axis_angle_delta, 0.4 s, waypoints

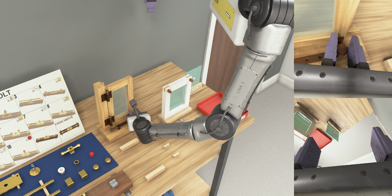R 298 -342 438, 0 0 -100, 0 -100 0, 94. L 407 -26 67, 18 -93 -31, -98 -19 0, 21. Camera 461 921 977, -9 -75 -65, -99 12 0

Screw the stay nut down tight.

right position: 0.0 0.0 0.0
left position: 0.1 -0.2 -0.1; rotation: -0.01 0.00 -1.00 15.3; gripper: 0.0
